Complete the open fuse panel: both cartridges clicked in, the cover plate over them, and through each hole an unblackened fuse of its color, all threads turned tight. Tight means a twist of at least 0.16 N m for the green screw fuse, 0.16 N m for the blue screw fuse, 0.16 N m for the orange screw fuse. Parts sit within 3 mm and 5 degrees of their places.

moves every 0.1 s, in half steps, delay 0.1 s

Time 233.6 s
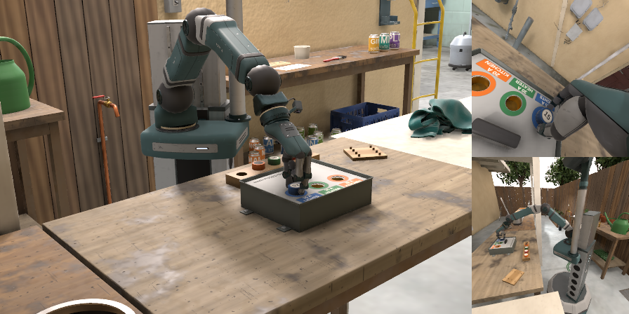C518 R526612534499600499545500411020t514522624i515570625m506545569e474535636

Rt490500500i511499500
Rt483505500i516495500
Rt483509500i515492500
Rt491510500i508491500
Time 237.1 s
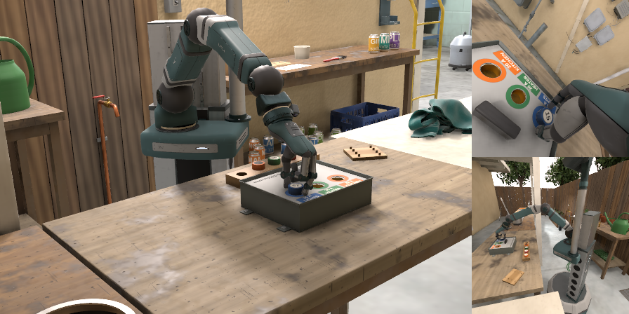C518 R526612534488599490561500421025t515519624i515575625m506543574e474535636

R500500500496490505500
hold
hold
R500500500500500500500
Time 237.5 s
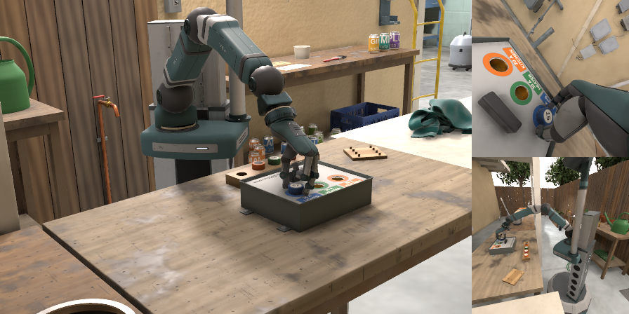C518 R527612534485598486567500425025t515519624i515575625m506543574e475535637

hold
Rt500504500i500496500
R499498502
Rt500504500
Rt500503500i500496500
Rt500503500
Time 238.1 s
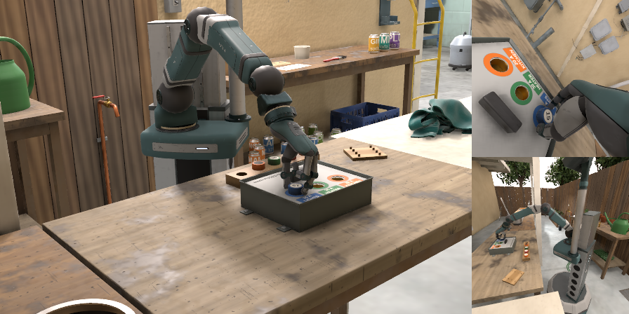C518 R526612535485598486567500425019t515523624i515570625m506543574e475535637

Ri500496500
R500500500501504498500t500503500
R500500500504508495500t501514497i502486497m500500497
R498500499507516490500t502524493i503476492
R497500498509522487500t503527491i504474490m500500497
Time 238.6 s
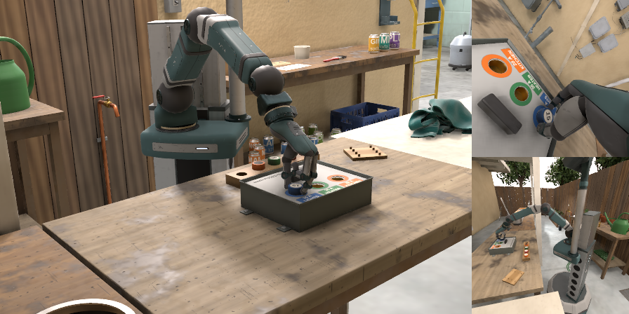C518 R527612535486598488564500424017t515524624i515569625m506543574e475535637

R497500498511526485500t504528491i504473490m500500497
R495498496510528483500m500500497
R495498496510528483500t506528491m500500497
R494500498508528481500m500500497
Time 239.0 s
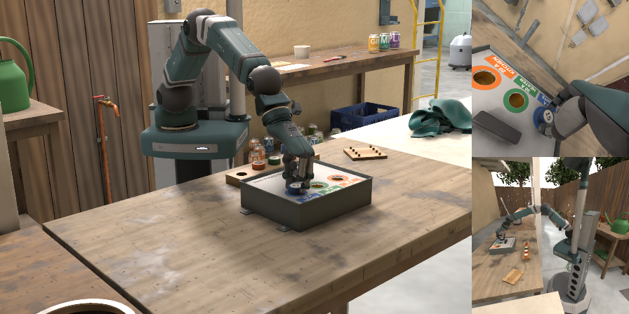C518 R527612535496600497549500413015t512525624i515567625m507544569e474535636

R492500497507528480500t510529491m500500497
R491500499507530480500
R491500499507530480500t513529491i504475491m500500497
R491500499505528479500
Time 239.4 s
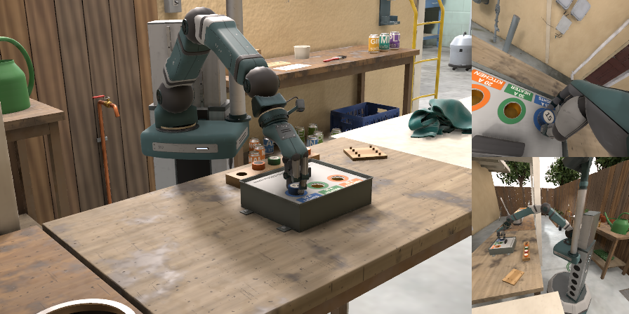C518 R527612535510599503529500404014t508526623i515567625m507544566e473535636

R490500500504528478500t515528491m500501498
R490502500502528477500
R490502500502528477500
R490502500502526477500t516527491m500501499
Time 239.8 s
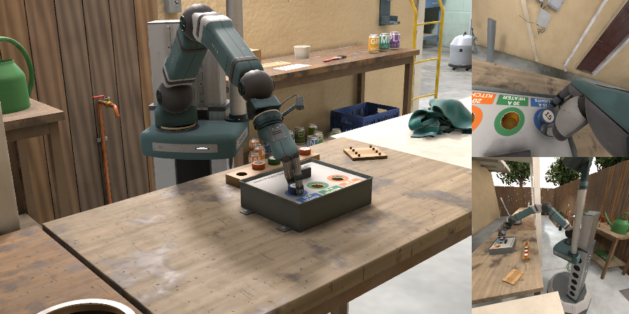C518 R527612535527596502509499400014t508527623i516567625m507544564e472533638

R491502499500522480500
R491502499499518484500t519527491
R491502499500512490500
hold
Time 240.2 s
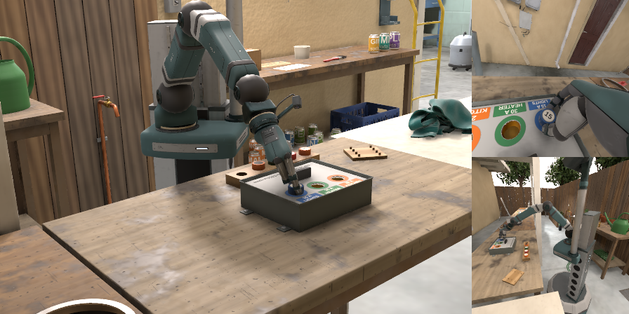C518 R527612535540591497494499400014t506528623i516568625m507545563e471531640

Rt522526491
hold
hold
R496500499t512513497i500486496
R498496499500500500500t499500500i500499500
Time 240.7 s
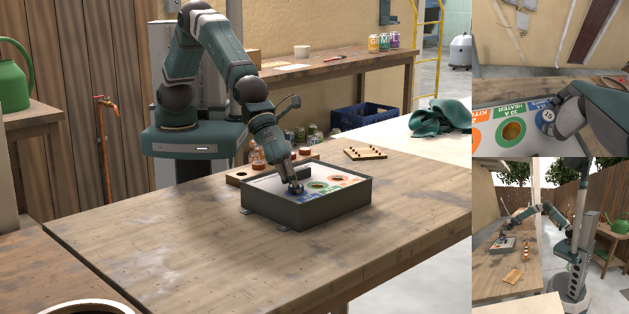C518 R527612535542591496492499400014t507528623i516569626m507545563e471530640

R496478499t494498499i501502500
R495454504498500499500t493496499i501504500
R492434524490494500500t499491500i500507500m500499503
R491430553483488503500t504491501i499506500m500499506
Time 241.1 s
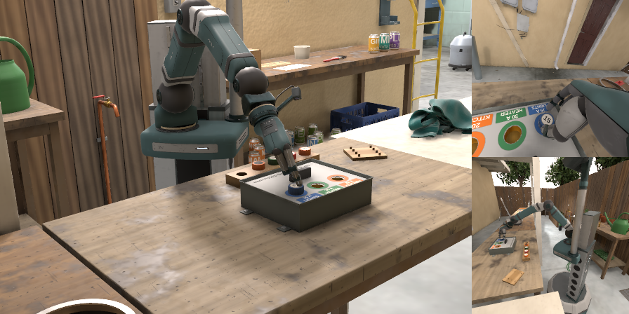C518 R527605536542591495493498400019t506525623i517572626m507545563e470529641

R490450586474480506500t507494502i499503500
R489476611467474508500t506498501m500500506
R491492622466472510500t504500501m500500506
R492498625471472513500t503500500m500499505
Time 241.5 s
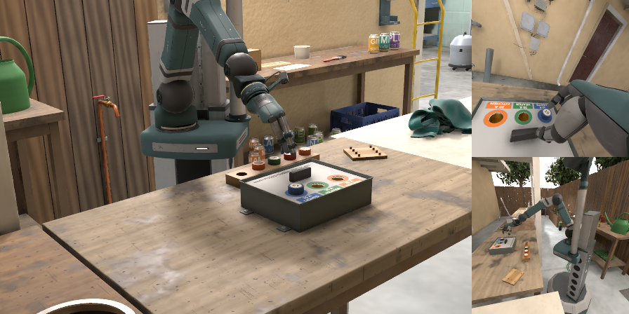C518 R524596556539590482509476403028t513517624i516576626m507544570e463516659

R491500622482472519500
R492500620493472527500
R497500614505470533500
R499500608515470538500
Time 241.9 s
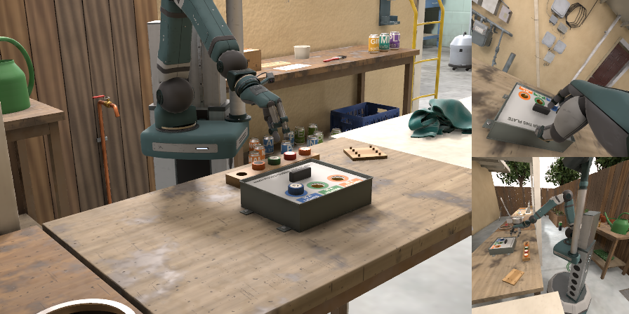C518 R521596582529593478534469411027t515517624i516576626m507543574e455509678

R500504603519468538500
R498512599520468537500
R499534580516472529500
R501554560514478522500
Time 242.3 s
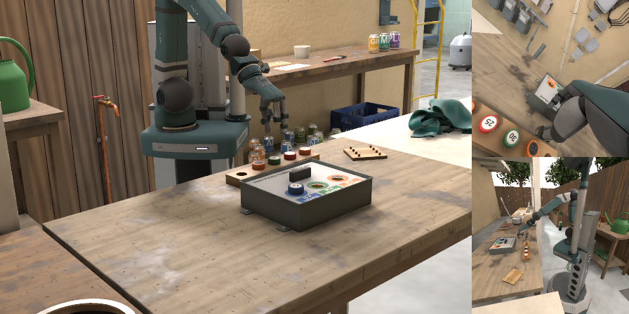C518 R519598604506600493559491420028t515517624i516576626m507543574e449507690

R504552532508488513500
R503538512
R502524504
R502512501
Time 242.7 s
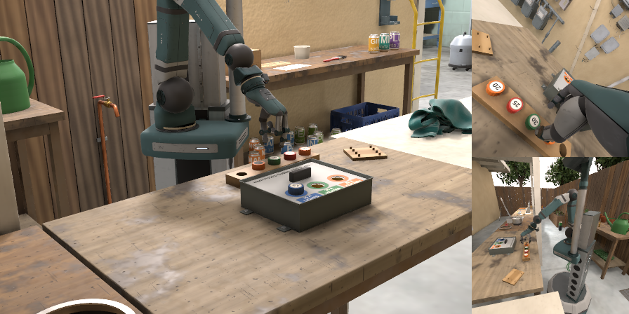C518 R519608610498600498566500425028t515517624i516576626m507543574e451507688

R503506500
hold
R500502500
hold
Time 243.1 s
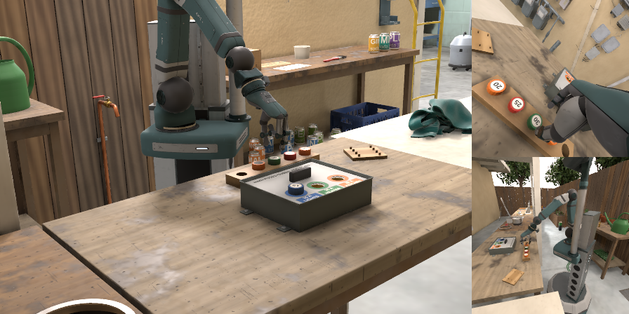C518 R519610610498600498566500425028t515517624i516576626m507543574e452507687

hold
hold
R500512500
R500526500
R500536500502500501500
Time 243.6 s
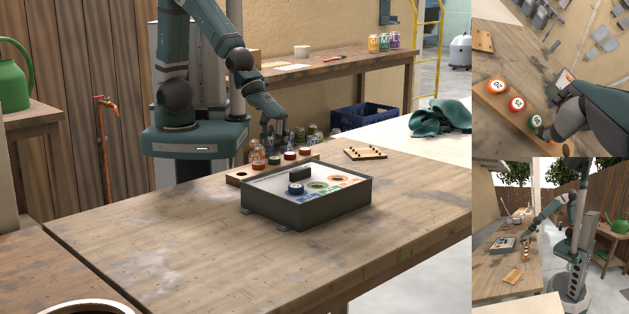C518 R519612610498600498566500424028t515517624i516576626m507543574e453508685

R500540500
R500532500
R498522499
R498512499
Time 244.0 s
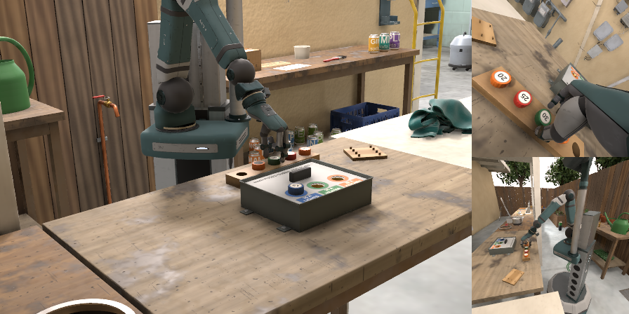C518 R519619610498600499566501424028t515517624i516576626m507543574e456508681

R500504500
hold
hold
Rt500505500i499494500
hold
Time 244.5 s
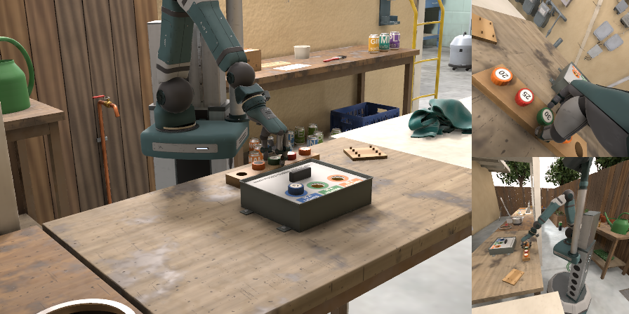C518 R519620610498600499566501424028t515517624i516576626m507543574e457508681

Ri500494500
Rt500504500i500493500
Rt500504500i500493500
Rt500504500i500498500
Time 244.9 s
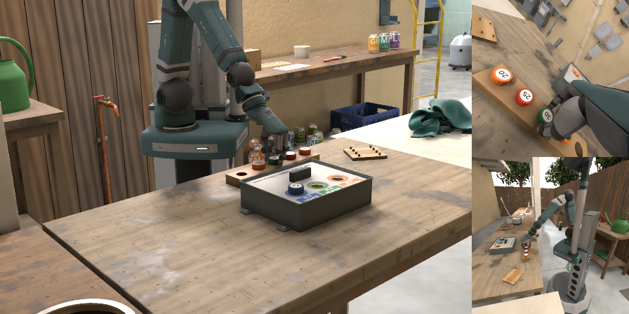C518 R519620610498600499566501424019t515522624i515570626m507543574e457508681

Rt500502500i501495499
Rt500505499i501491498m500500499
Rt501509498i502487497m500500497
Rt501510498
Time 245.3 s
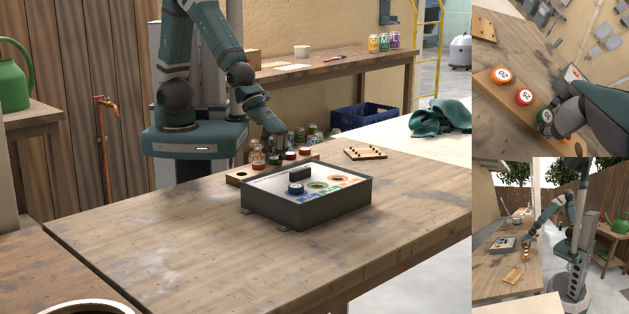C518 R519620610498600499566500424017t515523625i515567626m507543573e457508681

Rm500500497
Rm500500497
Rm500500497
Rm500500497
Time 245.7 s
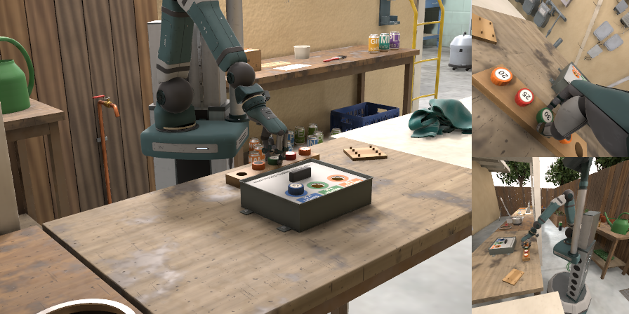C518 R519620610498600499566500424017t515524624i516567626m507543569e457509681

hold
R499496502m500500497
R499476502
R500452500m500500497
R501424498
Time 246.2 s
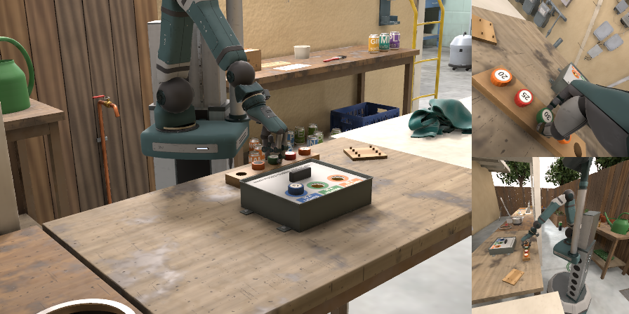C518 R519617610498600499566501424017t515524624i516567626m507543565e454508684

R502408494
R508408471500504500500m500501499
R515422444500506500500
R526454420500508500500
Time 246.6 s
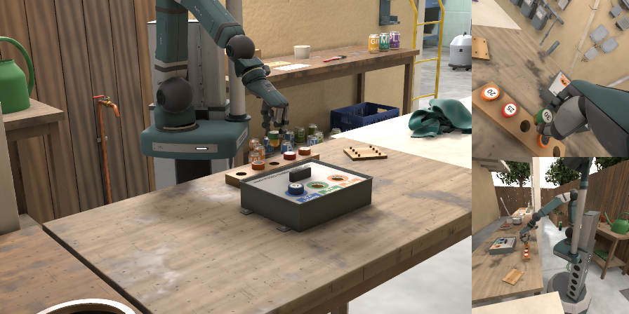C518 R520600607498600499565500424017t515524625i516567626m507544564e450507689

R530482403500508500500
R531498395500508500500
R531500395498508499500
R530500396498508499500
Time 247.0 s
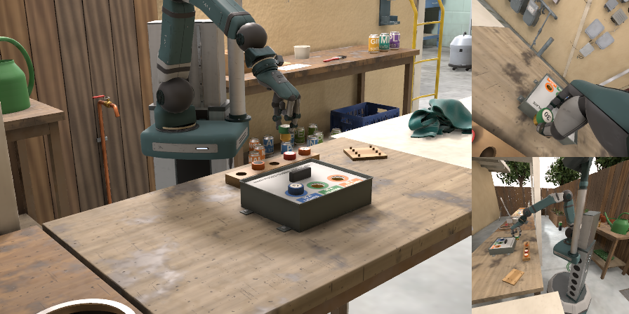C518 R526594587498600500560501420017t515524625i516567626m507544563e459510676

R531500395498506499500
R530502393498506499500
R529504395497506498500
R530512401497506498500
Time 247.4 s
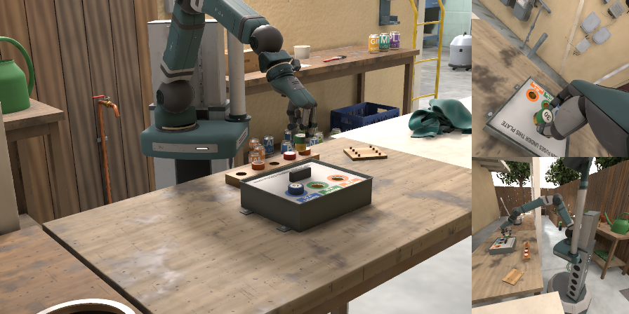C518 R533593564498600500556501417017t515524625i516567626m507544563e469518658

R527524408498504499500
R517536438
R508540471
R501530491
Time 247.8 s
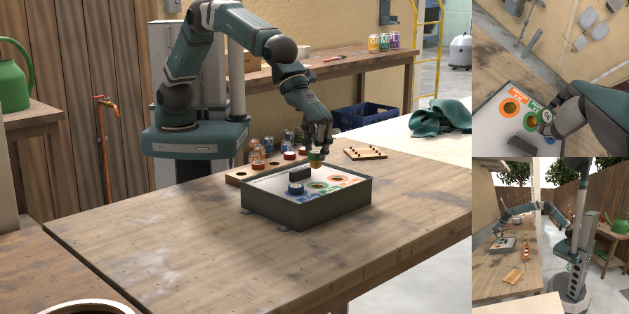C518 R539598546498600500553501415017t515524625i516567626m507544563e476530643

R500518497498500499500
R500510500
hold
hold
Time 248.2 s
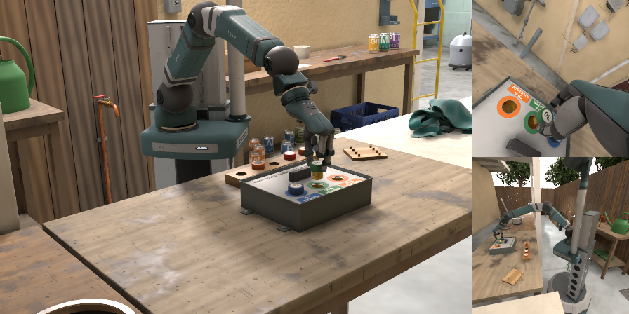C518 R539603545499600499553500415017t515524625i516567626m507544563e477531642

hold
R500514500
R498530499
R498532499
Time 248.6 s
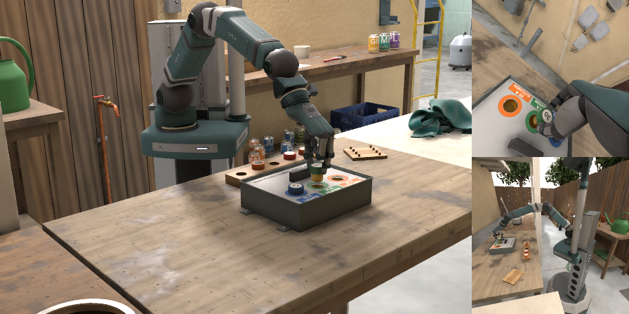C518 R539605545499600499553500415017t515524625i516567626m507544563e477532642

R500522500
R500512500
hold
hold
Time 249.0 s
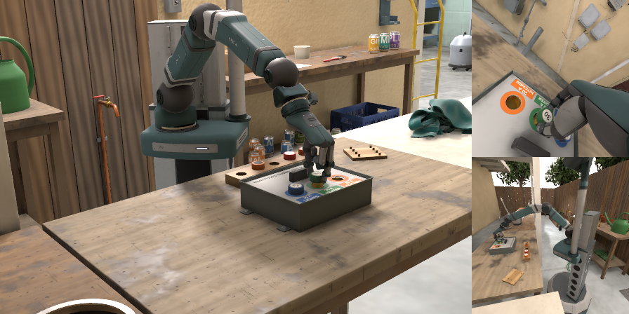C518 R539609545499600499553500415017t515524625i516567626m507544563e478533641

Rt501505499i501495499m500500501
Rt500496500i500504500m500500502
Rt498495500i502505500m500500503
Rt492497500i507503500m500500503
Rt486502500i513498500m500500503
Rt484506500i515494500
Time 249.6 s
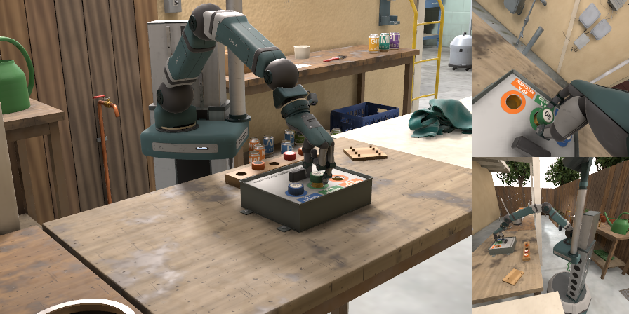C518 R539610545499600499553500415023t513520625i518571626m507544566e478533641

Rt489508500i511492500
Rt497510500i503491499m500500501
Rt505512500i496488498
Rt509513499i493487497m500500501
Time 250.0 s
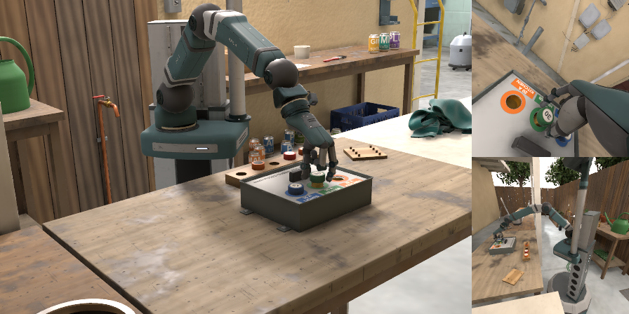C518 R539610545499600499553500415012t498527625i533563626m507544568e478533641

Rt510507500i494490498m500500501
Ri494491497
Rt511506499i493492497
Rt512507498i492492496m500500501
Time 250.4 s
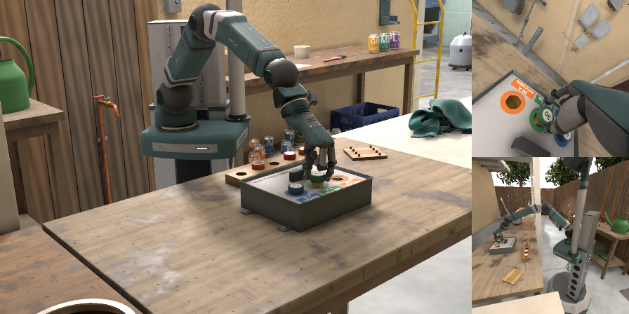C518 R539610544499600499553500415008t501530625i531561626m507544569e478533641

Rt513507498i491492497
Rt513508498i491491497
Rt513510498i492490497
Rt512512497i494489497
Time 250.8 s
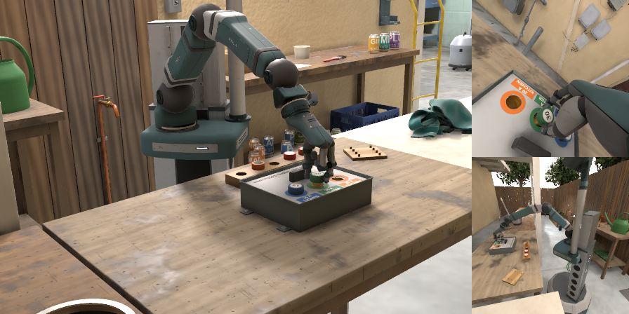C518 R539610544499600499553500415015t508525625i523566626m507544570e478533641

hold
Rt504499500i497501500
Rt503496500i499504500
Rt501495500
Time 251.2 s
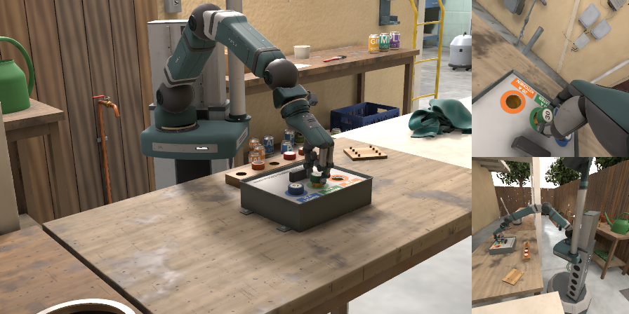C518 R539610544499600499553500415017t515523625i515567626m507544570e478533641

Rt496497499i504503499
Rt488500499i511500499
Rt483505500i517495500
Rt484508500i515493500
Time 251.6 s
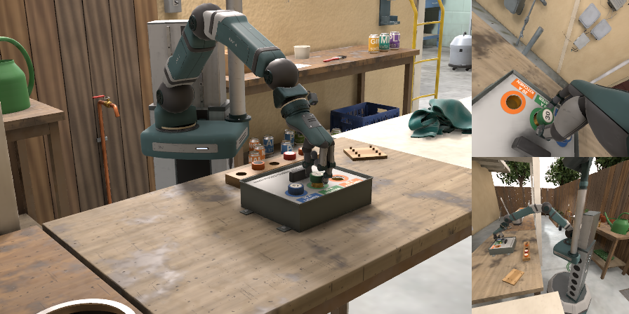C518 R539610545499600499553500415023t512519624i519571626m507544570e478533641

Rt492509500i507491500
Rt502512500i498489499
Rt508513499i493487497
Rt511509500
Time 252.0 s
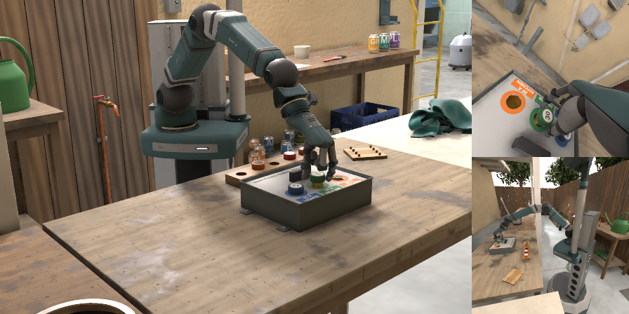C518 R539610544499600499553500415007t500531625i532561626m507544570e478533641

Ri494491497
Rt510505499i494492497
R499500502t510505499i493492497
Rt511506498i492491496
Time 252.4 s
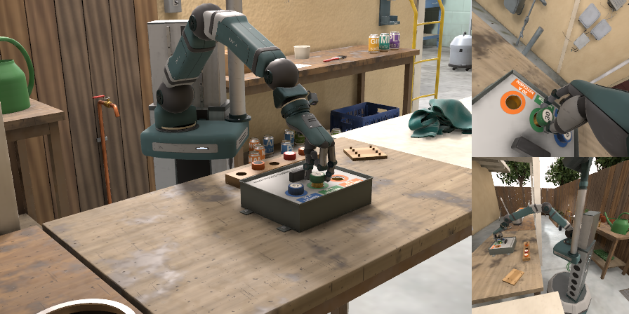C518 R539610544499600499553500415008t502531625i529562626m507544570e478533641

Rt512507498i492491497
Rt512508497i492490496
Rt512510497i493489496
Rt510511497i495488497
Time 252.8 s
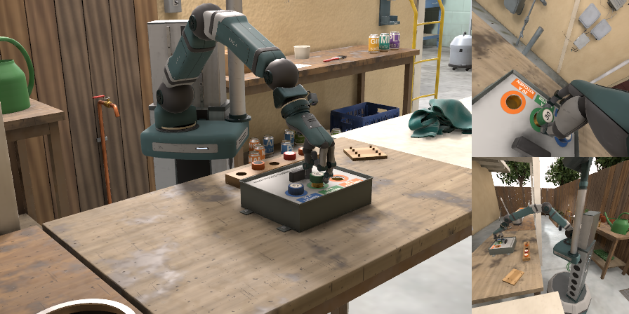C518 R539610545499600499553500415015t509526625i521566626m507544570e478533641

Rt505499500i496500500
Rt503497500i498502500
Rt502495500i499504500
Rt499496500i502503500
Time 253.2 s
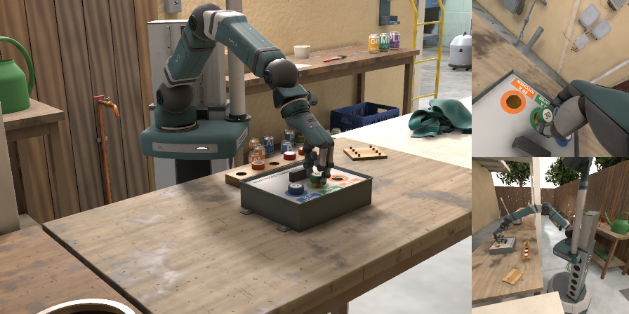C518 R539610545499600499553500415019t516523625i514569626m507544570e478533641

Rt491498500i509501500
Rt484503500i515497500
Rt482507500i516493500
Rt489509500i511492500
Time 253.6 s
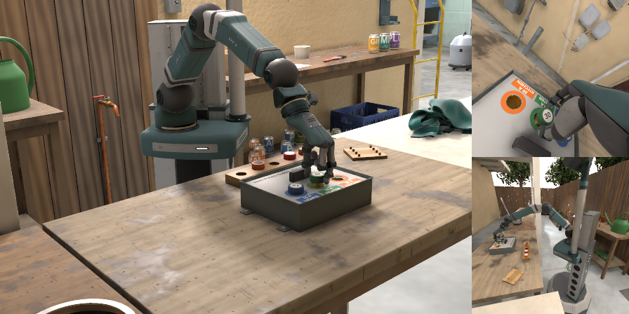C518 R539610545499600499553500415023t509520625i523571626m507544570e478533641

Rt498511500i502490499
Rt507513499i495488497
Rt509513499i493487497
Rt510507499i494490497
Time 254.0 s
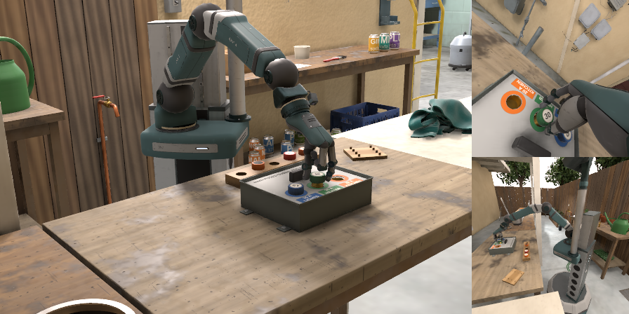C518 R539610545499600499553500415008t499530625i532561626m507544570e478533641

Rt510506499i494491497
Rt511506499i492492497
Rt512507499i492492497
Rt513508498i492492496
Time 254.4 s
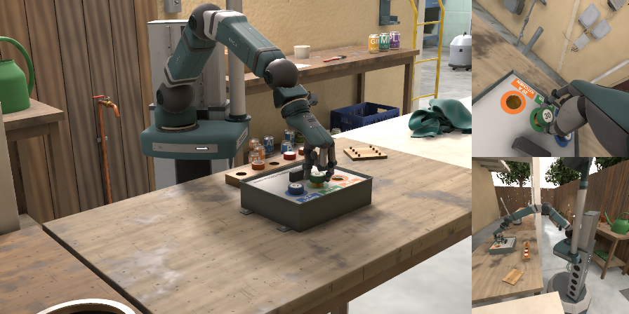C518 R539610545499600499553500415010t502528625i529562626m507544570e478533641

Rt513509497i492490496
Rt513510497i493489496
Rt511511497i494488497
Rt509512497i497488497
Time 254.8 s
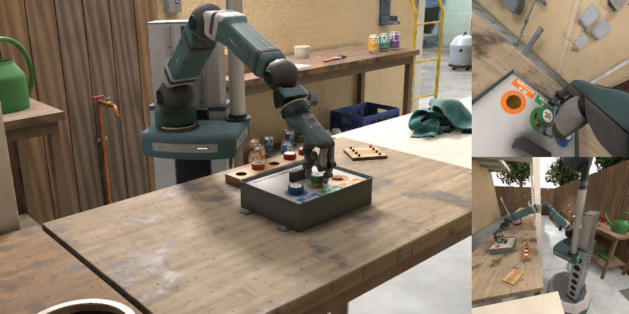C518 R539610545499600499553500415016t511524625i519566626m507544570e478533641

Rt504499500i497501500
Rt502495500i499504500
Rt500495500i500504500
R500500500t494497500i506502500
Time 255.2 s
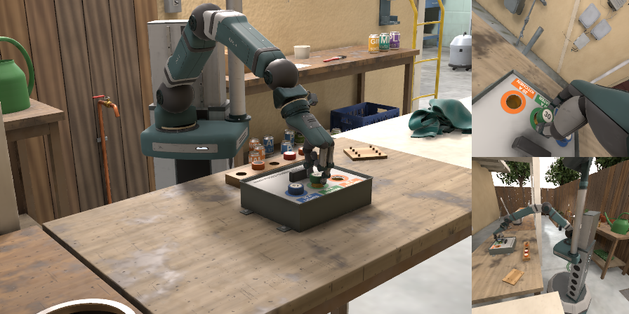C518 R539610545499600499553500415020t517522625i514569626m507544570e478533641

Rt487501500i513499500
Rt482506500i517494500
Rt485509500i513492500
Rt494510500i505491499
